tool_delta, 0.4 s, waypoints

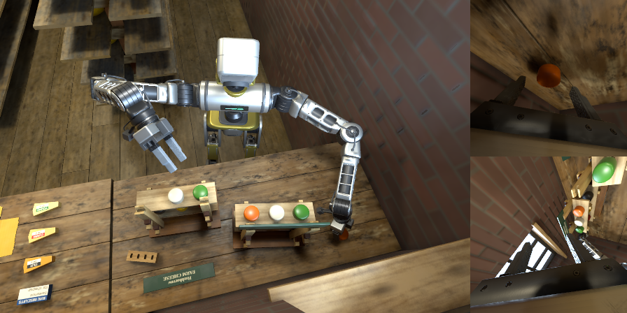R -139 582 261, 57 54 -62, 14 68 72, 69. L 517 1046 154, 35 90 -26, 59 0 81, 88. Base. Camera 1119, 4 90 43, 100 -4 0

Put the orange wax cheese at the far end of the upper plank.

R500500500 L501500556500500499500
